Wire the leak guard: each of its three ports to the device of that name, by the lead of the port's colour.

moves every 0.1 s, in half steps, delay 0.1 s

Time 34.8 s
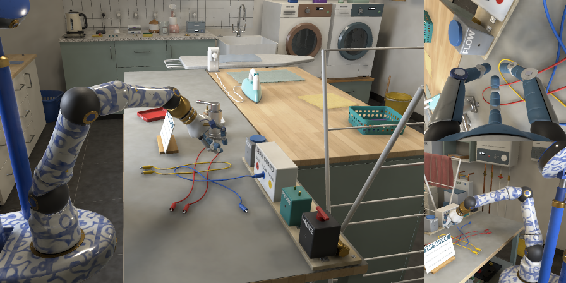C524 R502632544567573515429569485019t500482647i515509647m485508647e412573471

R470480492
R484490495
hold
hold
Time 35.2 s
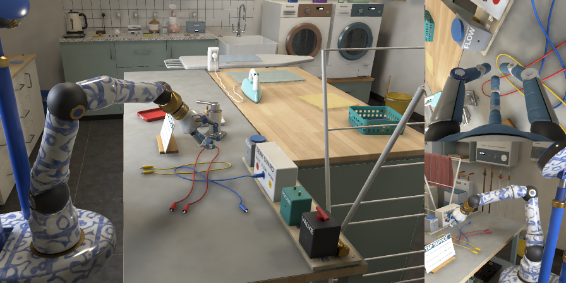C524 R498630543567573515429568485019t500482647i515509647m485509647e407571470

hold
R505500484500508500500
R510500466500518500500
R513502453500530500500e487494511
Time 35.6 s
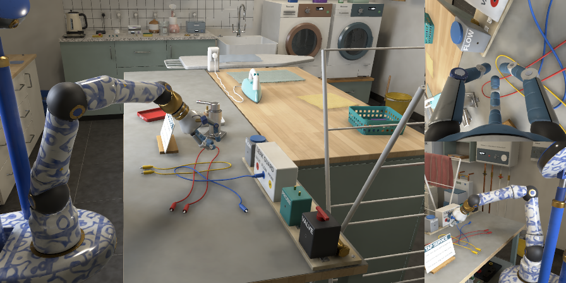C524 R499630540567573511428568489019t500482647i515509647m485509647e406570471

R515504445500536500500
R517506443500540500500
R517506441498540500500
R515508443498540500500
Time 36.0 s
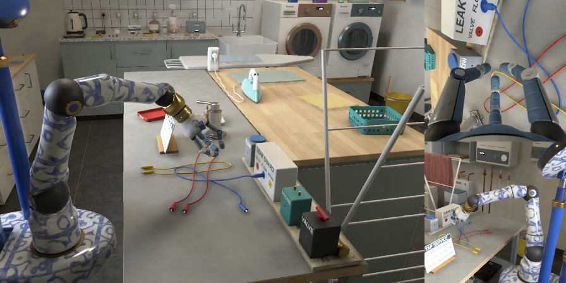C524 R502631527568573492428568509019t500482647i515509647m485509647e405569474

R515510443498540500500
R517512441500540498500
R517512441498540498500
R517514441498542500500
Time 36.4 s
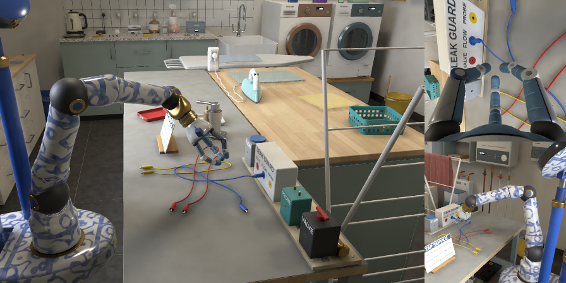C524 R505633516565572476433569526019t500482647i515509647m485509647e407570477

R517518445498540500500
R519522445500540500500e546522496
R519524447500540500500
R519530449498540500500
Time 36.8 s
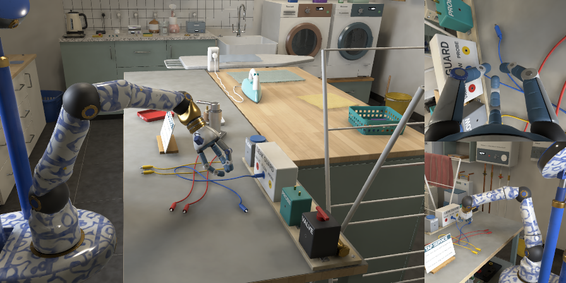C524 R509637502553572456445569547019t500482647i515509647m485509647e417574477

R519532453498538500500
R516532465498532500500
R511528477500522500500
R505516490500510500500
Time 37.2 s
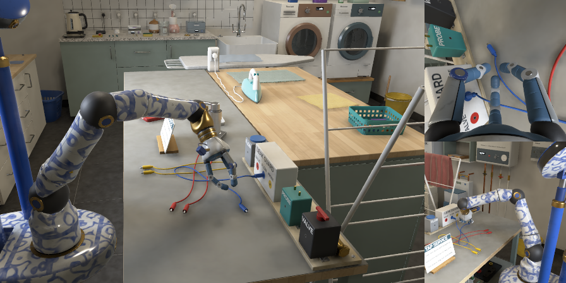C524 R512644494542572445457569557019t500482647i515509647m485509647e426580478

R502504496500504500500
hold
hold
R509504486500498500500
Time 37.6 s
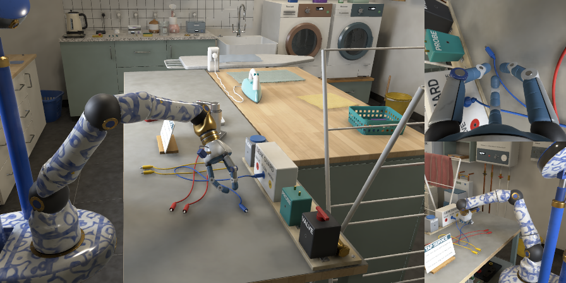C524 R512644494541572444458569558019t500482647i515509647m485509647e426580478

R517510473500496500500
R522516467500496500500
R522518469500494498500
R522522471500494498500e507508478
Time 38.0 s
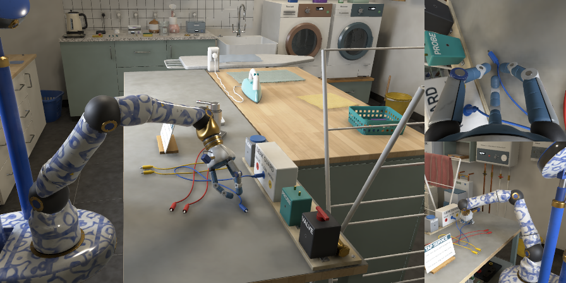C524 R517647488543572445456570557019t500482647i515509647m485509647e427581475

R517526473500494500500
R513526483500494500500
R507522490
R502514496
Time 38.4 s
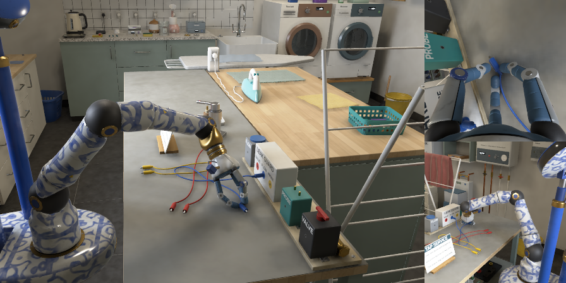C524 R519652484545572447454570555018t500482647i515507646m485508646e429583472

hold
Ri501503501m500503501
Ri501504501
Ri502505502m499504502
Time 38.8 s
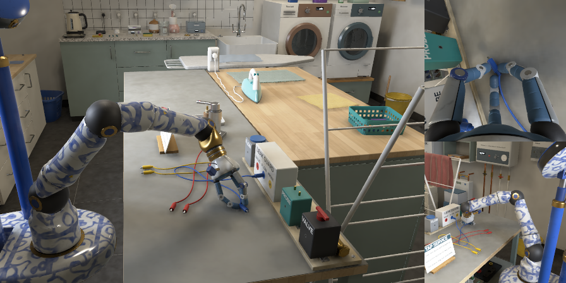C524 R519653484545572447454570555017t500482647i514506646m485506646e429583472

Rm499505502
Ri488495497m512495497
Ri483494495m517494495
Rm518495494
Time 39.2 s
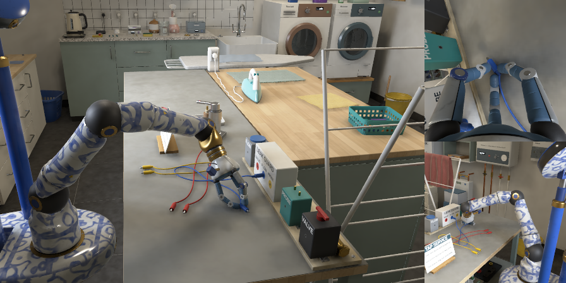C524 R519653484545572447454570555009t500482647i510503645m491503645e429583472

Rm520496491
Rm520497490
hold
Ri486499494m517498491
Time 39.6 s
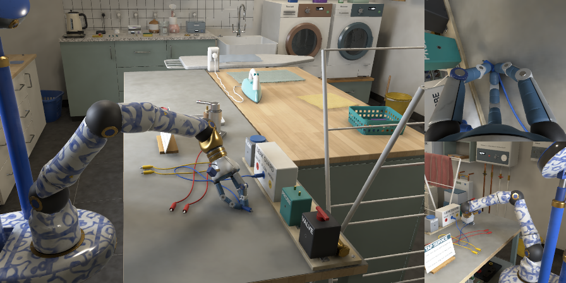C524 R519653484545572447454570555007t500482647i511500646m494502645e429583472

hold
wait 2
R494490502
R486480503500498500500
R473464511498490500500
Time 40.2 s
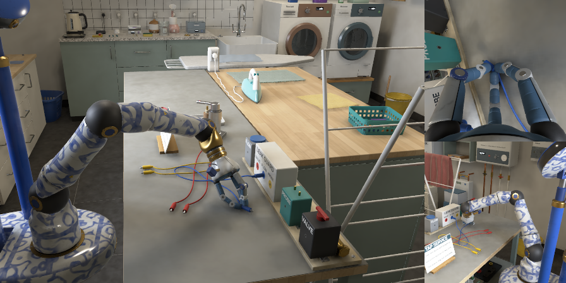C524 R519652484545572447454570555007t500482647i511501646m494502645e427582472

R467454520498482500500
R460448538498474498500
R459448552498468498500
R462456566498464498500e435468511
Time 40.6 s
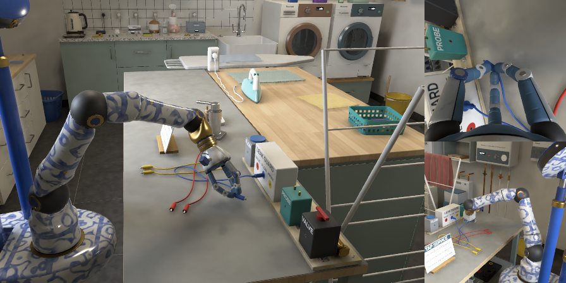C524 R512643490553571453447571547007t500482647i511501646m494502645e414573474

R470466575498462498500e447476511
R478474581498462498500e459482514
R481480585500462498500e471486515
R487488587500462498500e483494509
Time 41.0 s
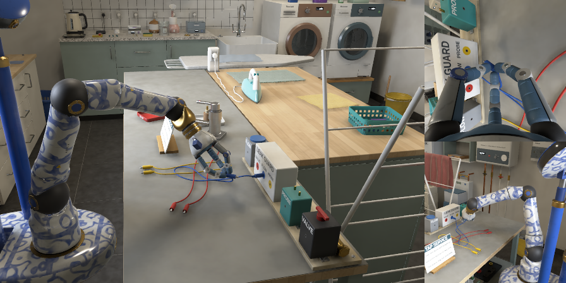C524 R506636507565569468438572530007t500482647i511501646m494502645e405569477

R493494588500462496500e498500506
R499500588500462496500
R505504586500464496500
R513508587500462496500
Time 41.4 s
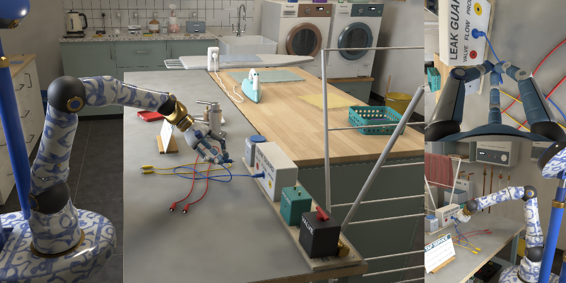C524 R505635525573567486434574512007t500482647i511501646m494502645e407570478

R520514583500462496500
R528520572502462496500
R535522560502464496500e555528483
R534520540502470498500
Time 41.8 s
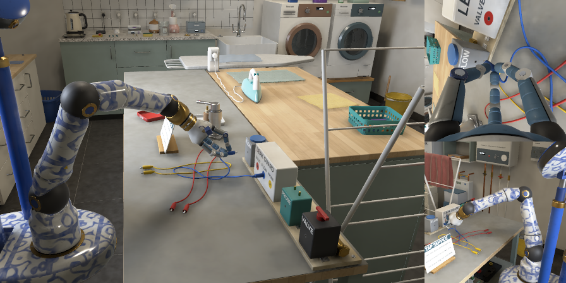C524 R510638542575566506435576494007t500482647i511501646m494502645e417575476

R529516520502478498500
R518508505
hold
hold
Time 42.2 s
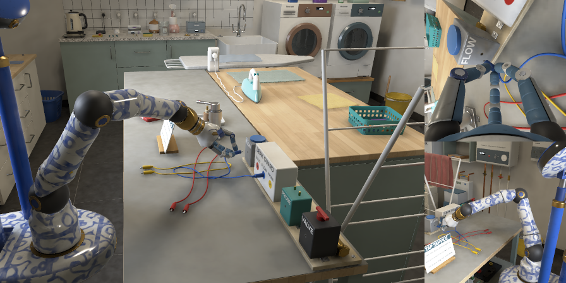C524 R515641547574565516437576486007t500482647i511501646m494502645e422577474

hold
R500498500500498500500
R502498500
R512496497498502506500
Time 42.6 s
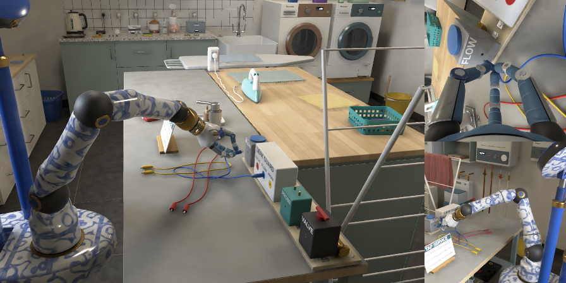C524 R515641547574565517437576486007t500482647i511501646m494502645e422577474

R520496495497504512500
R520498499
R514502503500502504500
R510502505
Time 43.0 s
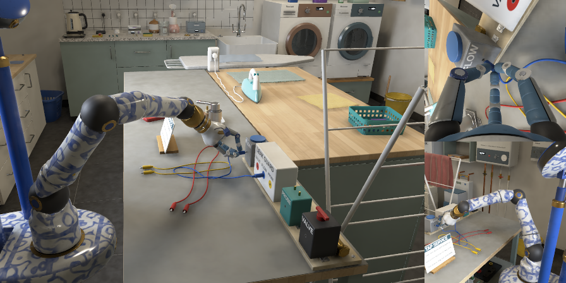C524 R518641546571569515432572486007t500482647i511501646m494502645e425580474

R510502505
hold
R504500502
hold
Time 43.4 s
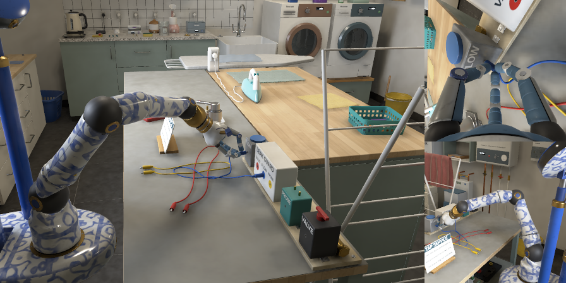C524 R520641547571569514432572487008t500482647i511501647m495503645e427581475

hold
R502500508
R503500516
R509498515
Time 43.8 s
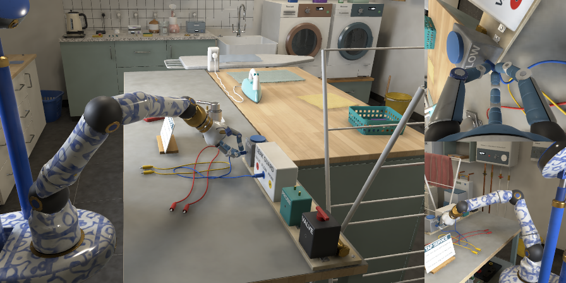C524 R520641548571569514432572487008t500482647i512502647m495503645e428581476

R516498509
R522498505
R526498505
R530498506i485491492m516493490
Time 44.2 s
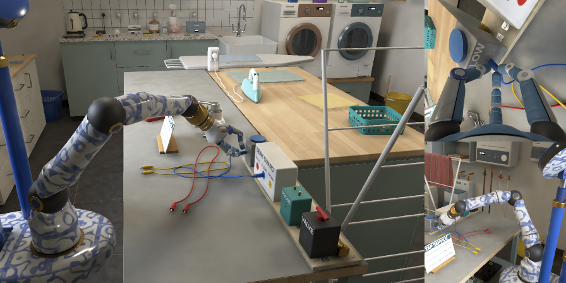C524 R521640550570570514432572487011t500482647i511508648m495507646e429582477

R532500504i486490492
R530504504m516490490
hold
R522510503
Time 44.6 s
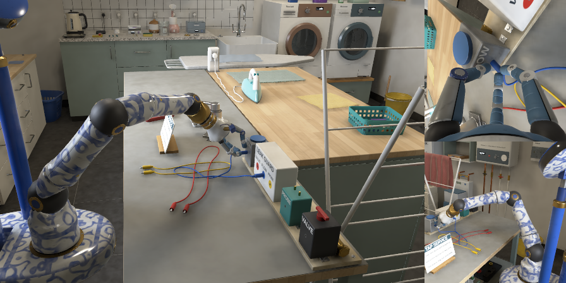C524 R523639550570570514431571486015t500482647i512512647m495511647e431584478

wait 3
R512510499i504497499m489501500
R500512496m487501500
R486508493i505497499m486501500
R470496490i505497500m490499501
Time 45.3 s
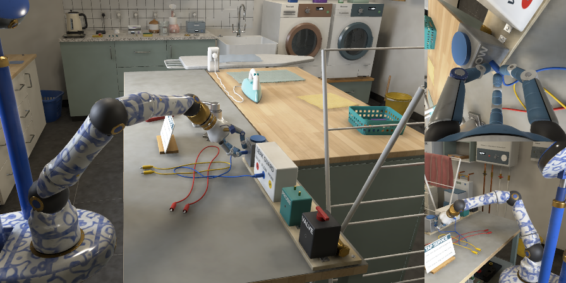C524 R522641549570570514432572487018t500482647i514509646m487510646e429582477

R462480490i502499500m499498500e467478484
R467476488i500501501
R480482491m504500501
Ri498501500m502500500
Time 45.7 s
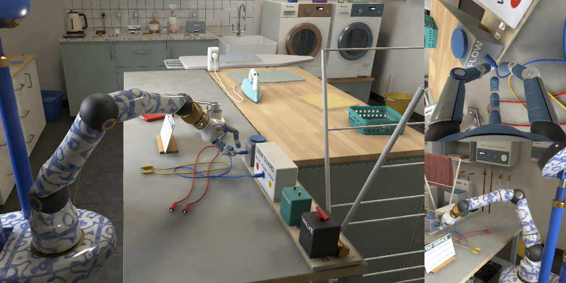C524 R516637547571569514432572487021t500482647i517508647m483509646e423578475

Ri499500500
hold
R498498500
R488490495500512500500
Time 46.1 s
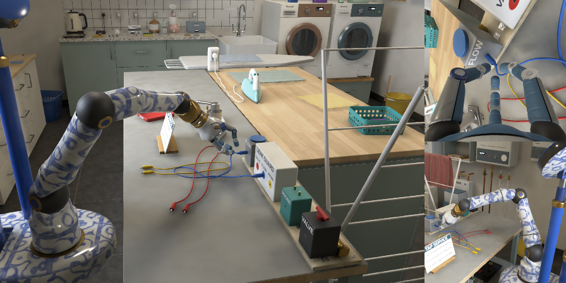C524 R515637547571569514432572487020t500482647i516509647m485509646e423578474

R477480487500524500500
R465474476500538502500
R462476462500550504500
R462482454498554504500
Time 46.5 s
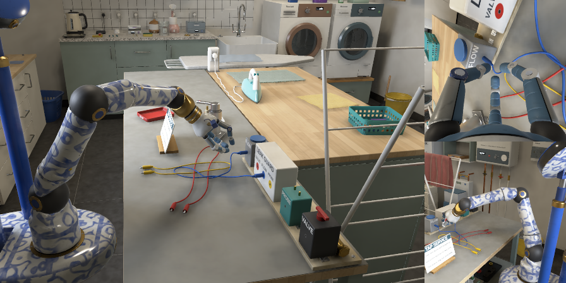C524 R509632542571570496430572504020t500482647i516509647m485509646e416574480

R465488450498556502500
R467494446500556502500e497498522
R469498446500556504500
R471502442500556504500
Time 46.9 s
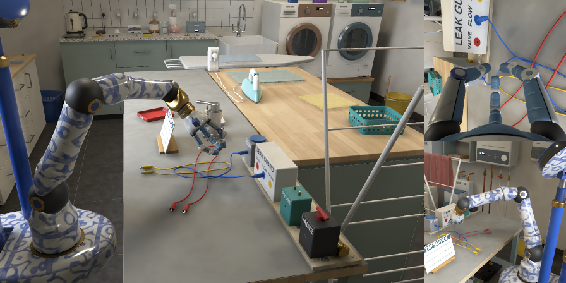C524 R502630532566570473435571528020t500482647i515509647m485509646e413572484

R473504442500556504500
R475506441500556502500
R477510441500556502500
R477512443500556502500
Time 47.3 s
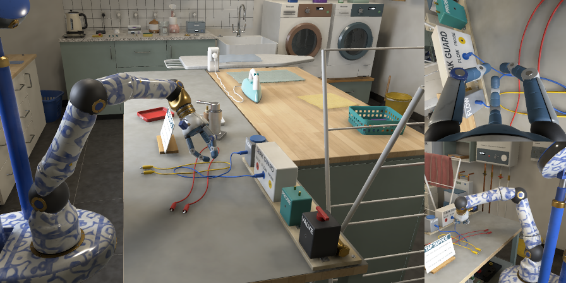C524 R496632517547572448453570554020t500482647i515509647m485509646e416573487

R479514441502556504500
R481518441502556504500e532518496
R481520441502556502500e532518494
R481522441500556502500e528518491
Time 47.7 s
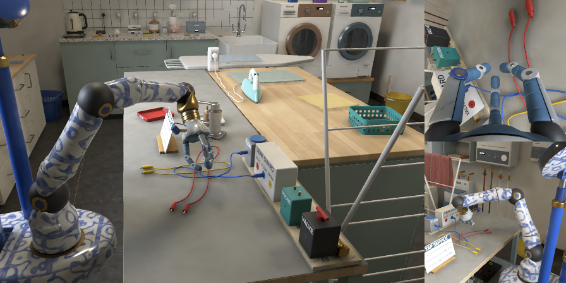C524 R491635505522573436477568570020t500482647i515509647m484509646e421576487

R483524441500554502500e526518491
R485530443502554502500e529520487
R487534447502554500500
R492532460500542500500
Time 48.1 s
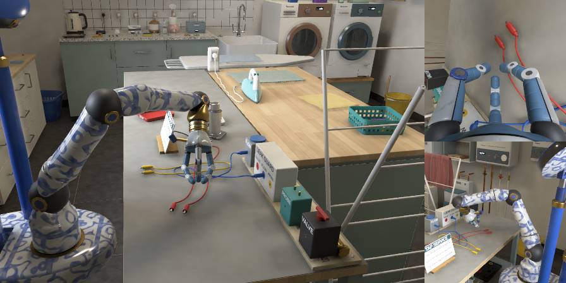C524 R487640494499574433501567574020t500482647i515509647m484509646e425579485

R495526476500530500500
R497514488
hold
R500500500500500500500
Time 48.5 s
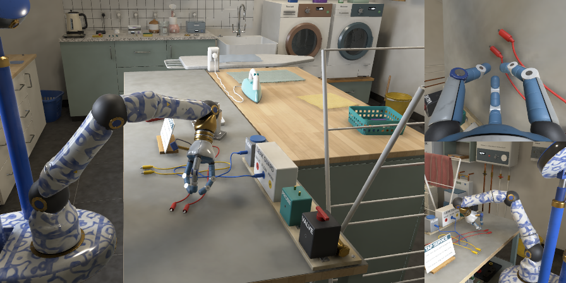C524 R485645489487574434515567573020t500482647i515509647m484509646e429582483

hold
R498502498
R489508485
R480516471
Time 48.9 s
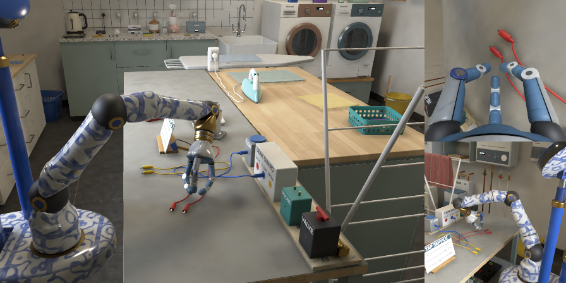C524 R485645489487574434515567573020t500482647i515509647m484509646e429582483

R476526467
R478530471502502500500
R485530481
R493524490
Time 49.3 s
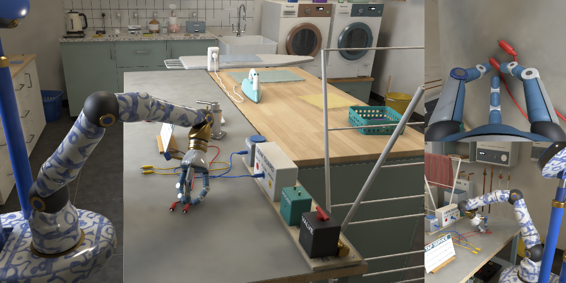C524 R480651483486575435515566573020t500482647i515509647m484509646e425579480

R496514498
R500508498m500502501
Ri502504502
Rm500505502
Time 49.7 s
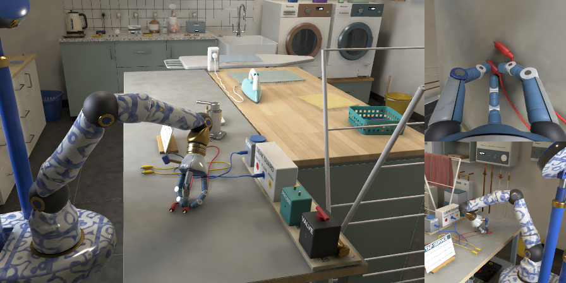C524 R480653483486575435515566573016t500482647i514505645m485505645e425579480

Ri490497499m511497499
Ri483494495m516495496
R500504498i485495495m514496496
Ri490499497m508500498
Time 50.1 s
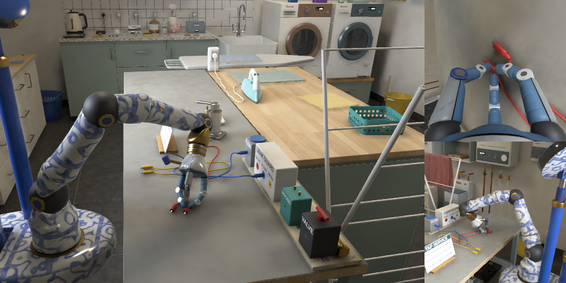C524 R480653482486575435515566573008t500482647i509501646m491502645e425579480

Ri490501497m507502499
hold
Rm506502499
hold
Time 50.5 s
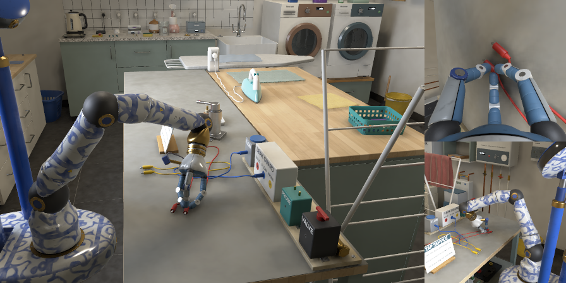C524 R480653482486575435515566573008t500482647i509502646m491502646e425579480

Rm505502499
Ri491501496
hold
hold
R502490502
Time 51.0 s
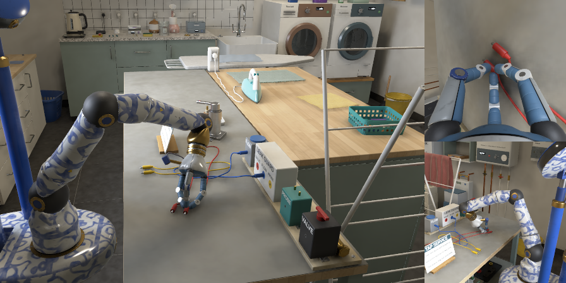C524 R480653482486575435515566573008t500482647i509502646m491502646e425579480

R504478504500498500500
R507464512498488500500i491499496m507500498
R509456520498474500500i490497496m511497496
R515456527498460500500i489497496m513495495e474484505
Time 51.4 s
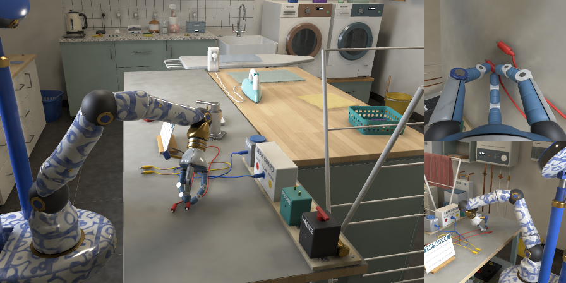C524 R481647485492574434509567574009t500482647i507502646m489505648e423577481

R518460531498450500500i489497496m514495494
R524466533496446500500
R526470537496446498500i489500496
R530478538498444498500
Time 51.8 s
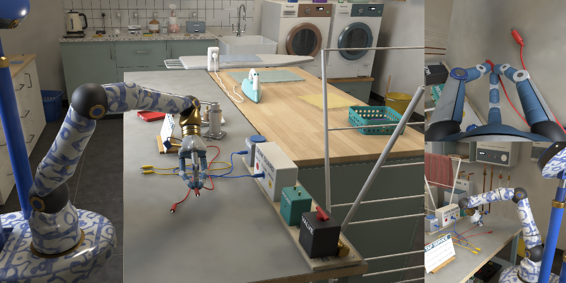C524 R487639492517573434482568571007t500482647i507500647m490503648e416574482

R530482536498444498500
R532486538498444498500
R534490538498446498500
R536492538498446498500
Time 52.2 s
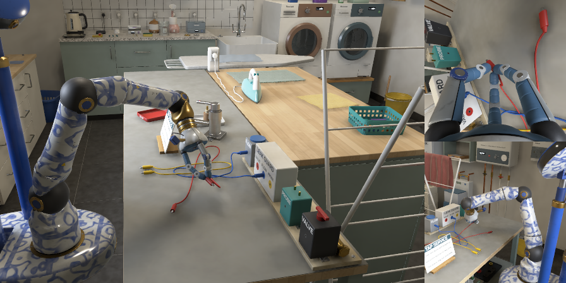C524 R494636500542572444456570557007t500482647i507500647m491503648e409570483

R536496538500444498500e473488489
R538498534500444496500
R538500532500444496500
R540502534500444496500
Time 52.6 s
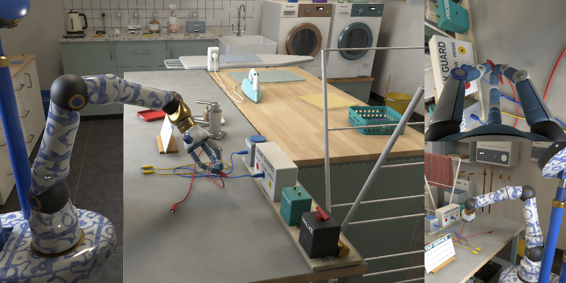C524 R503636508561570464439571534007t500482647i507500647m491503648e404568481

R540504532500446496500
R543508528500444496500
R543510526502444496500
R545514524502444498500e525516449
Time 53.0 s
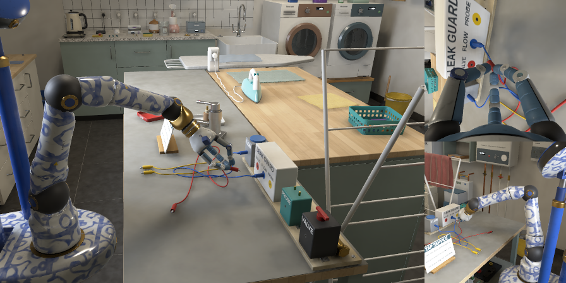C524 R512637515572569491431572508007t500482647i507500647m491503648e404569476

R547514521502448496500e539526436
R541514512502458496500e541530440
R532512508502470498500e534526454
R520506503502484498500
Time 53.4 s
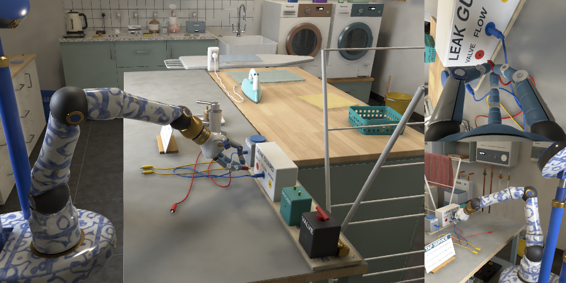C524 R519640519572568512433573488007t500482647i507500647m491503648e410573467

R508502500502494498500
hold
hold
R506500498502500492500
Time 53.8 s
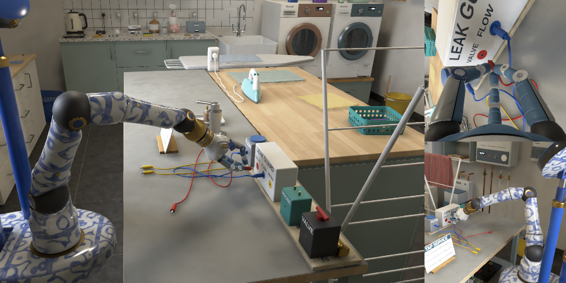C524 R521641520572568516434574485007t500482647i507500647m491503648e412575464

R510498499505500482500
R510498501505500478500
R508500502505500480500
R508504504503500488500
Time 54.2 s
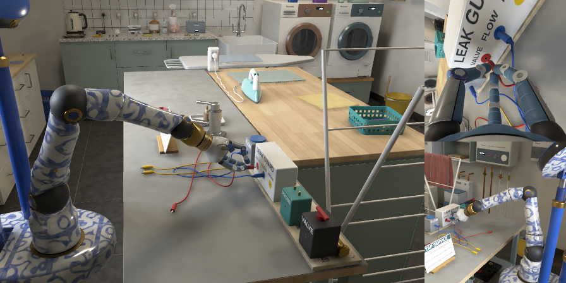C524 R523640519579558517443581488007t500482647i507500647m491503648e409572469

R508504504
R510504505
R512500505
hold
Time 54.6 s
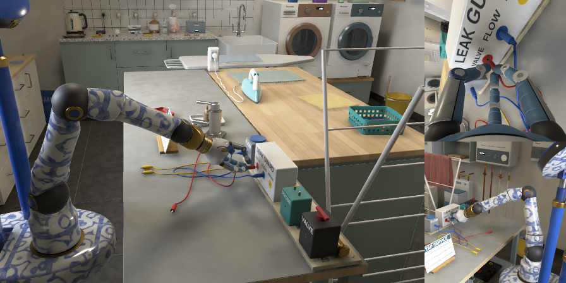C524 R524641520581556518446583488008t500482647i507503647m491505648e410572471

R510500503i489497494
Ri488495494m512493493
hold
hold
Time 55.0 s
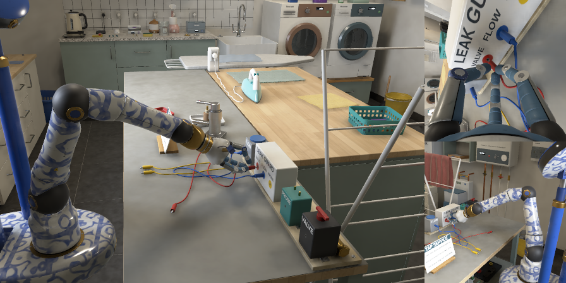C524 R524641520581556518446583488008t500482647i507504648m492505648e410572471

hold
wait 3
R500498500
R490498497
R484498495
